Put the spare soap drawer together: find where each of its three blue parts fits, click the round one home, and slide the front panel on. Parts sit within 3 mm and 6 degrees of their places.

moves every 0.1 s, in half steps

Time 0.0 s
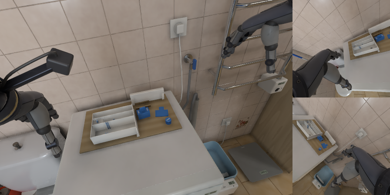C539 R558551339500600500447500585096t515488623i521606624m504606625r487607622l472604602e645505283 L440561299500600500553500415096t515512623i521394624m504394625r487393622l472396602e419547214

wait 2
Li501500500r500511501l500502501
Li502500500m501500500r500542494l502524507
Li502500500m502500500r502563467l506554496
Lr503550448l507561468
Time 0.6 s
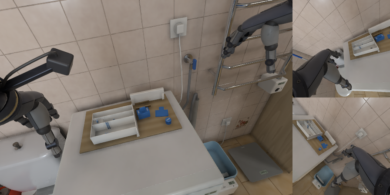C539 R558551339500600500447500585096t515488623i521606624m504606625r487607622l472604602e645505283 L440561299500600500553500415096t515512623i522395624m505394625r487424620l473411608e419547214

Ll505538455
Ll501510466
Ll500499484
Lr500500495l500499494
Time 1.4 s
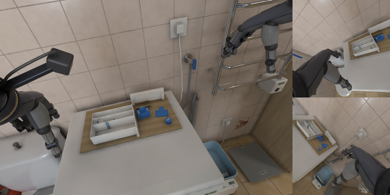C539 R558551339500600500447500585096t515488623i522605624m504606625r487589622l472597606e645505283 L440561299500600500553500415096t515512623i523394624m506394625r490460566l479461560e419547214

Rm502500500r503450448l507439468
Rl505462455
Rl501489465
Rl500500486
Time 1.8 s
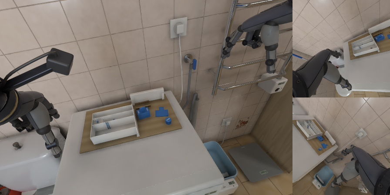C539 R558551339500600500447500585096t515488623i523606624m506606625r490540572l479537570e645505283 L440561299500600500553500415096t515512623i523394624m506394625r490460566l478461559e419547214

Rr500501495l501500495
Rl501501497 B505500495
Rl500501497 B518500484
Rl500501499 B534499469
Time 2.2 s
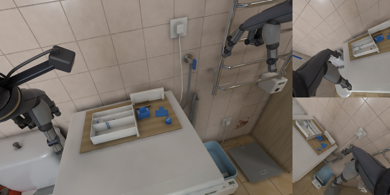C539 R559550339500600500448500585096t515488623i523606624m506606625r490540567l479538561e645505284 L441560301500600500552500415096t515512623i523394624m506394625r490460566l478461559e418547219

R498506512 L498506512 B545498459
B548498457
R502504506 B542499463
B528499475
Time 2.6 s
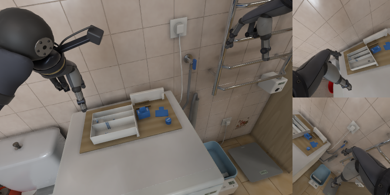C539 R568552357500600499459501591096t515488623i523606624m506606625r490541566l479539560e646506289 L445562335500600499541499409096t515512623i523394624m506394625r490460566l478461559e413548251

B511500488
R501492484
hold
L498498496
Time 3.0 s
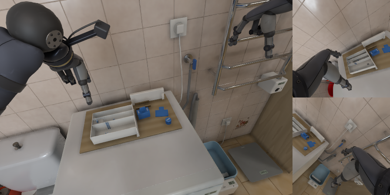C539 R570551357500600500461500592096t515488623i523606624m506606625r490541566l479539560e646505290 L447561337500600500539500408096t515512623i523394624m506394625r490460566l478461559e413547256

hold
hold
hold
hold
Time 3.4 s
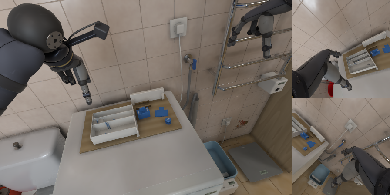C539 R569551358500600500461500592096t515488623i523606624m506606625r490541566l479539560e646505290 L447561338500600500539500408096t515512623i523394624m506394625r490460566l478461559e412548256

hold
hold
Rt500505501i500492501m500495500 L509518516t500495501i500508501m500505500
Rt500512501i500485501m500488500 L523536529500502500500t500488501i500515501m500512500
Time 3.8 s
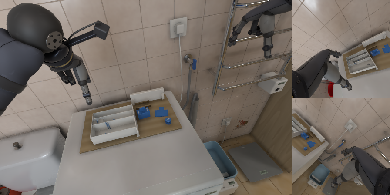C539 R569551358500600500461500592096t515489623i523603625m506605625r490541566l479539560e646505290 L447562339500600500539500408096t515511623i523397625m506395625r490460566l478461559e413548257

Rt500512501i501486501m500488500 L538558544500504500500t500488501i501514501m500512500
Rt500513500i501489500m500488500 L546572556500504500500t500487500i501511500m500512500
Rt500506500i500496500m500490500 L552580562500504500500t500488500i500511500m500512500
Rt500506500i500496500m500495500 L552582564500504500500t500487500i500511500m500512500
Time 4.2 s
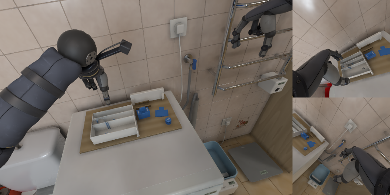C539 R570551358500600500461500592071t515503624i524588626m506591625r490541566l479539560e646505290 L455574348500600499536499407071t515497624i524413626m506409625r490460566l478461559e419554265

Rt500502500i499500500m501500500 L554582564502504500500t500487500i500511500m500512500
Rt500510500i500496500m500497500r500500499l500500499 L554580562502504500500t500489500i500512500m500512500e548532542
Rt500502500i500499500m500498500r500499500 L552582562502504500500t500490500i500513500m500512500e552528542
Rt500509500i500495500m500494500r500500499l500500499 L552582562502504500500t500491500i500511500m500512500
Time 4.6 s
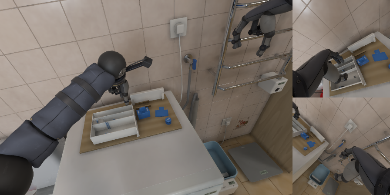C539 R569551358500600500461500592059t515511624i524584626m506586625r490540566l479539559e646505290 L468594363500600499533499406037t515480624i524430626m506427625r490460566l478461559e430561275

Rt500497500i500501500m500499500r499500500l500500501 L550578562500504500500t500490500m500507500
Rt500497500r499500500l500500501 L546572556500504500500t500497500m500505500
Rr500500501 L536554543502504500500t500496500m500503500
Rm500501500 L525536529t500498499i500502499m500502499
